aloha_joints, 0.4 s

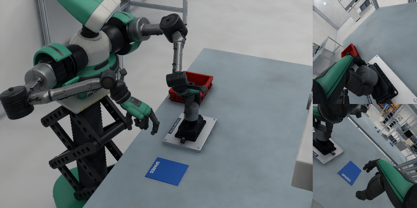R joints 113 70 -86 111 -91 70 -160, 519 -239 196, -1 0 -100, 92 40 -1, 70, tips 15 4 124, 24 90 126, 7 89 126, -10 40 66, -22 39 59. L joints 119 4 -114 69 102 -112 154, 531 64 114, 0 1 -100, 14 -99 -1, 64, tips 15 -8 124, 24 -86 125, 6 -86 125, -10 -40 66, -22 -39 59. Torso joints 218. Base. Camera 1356 -1235 1151, -51 66 -55, 80 60 -2
[2.083, 0.071, -1.998, 1.203, 1.777, -1.949, 2.686, 0.66, 0.015, -0.008, 0.124, 0.024, -0.086, 0.125, 0.006, -0.086, 0.125, -0.010, -0.040, 0.066, -0.022, -0.039, 0.059, 1.971, 1.225, -1.502, 1.940, -1.590, 1.215, -2.795, 0.73, 0.015, 0.004, 0.124, 0.024, 0.090, 0.126, 0.007, 0.089, 0.126, -0.010, 0.040, 0.066, -0.022, 0.039, 0.059, 0.218, 0.000, 0.000, 0.000]

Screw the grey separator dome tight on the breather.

[2.074, -0.038, -2.116, 0.927, 2.078, -2.011, 2.964, 0.66, 0.014, -0.007, 0.125, 0.023, -0.087, 0.125, 0.006, -0.086, 0.125, -0.010, -0.041, 0.066, -0.022, -0.039, 0.059, 1.974, 1.227, -1.499, 1.942, -1.588, 1.218, -2.794, 0.73, 0.015, 0.004, 0.124, 0.024, 0.090, 0.126, 0.007, 0.089, 0.126, -0.010, 0.040, 0.065, -0.022, 0.039, 0.060, 0.217, 0.000, 0.000, 0.000]
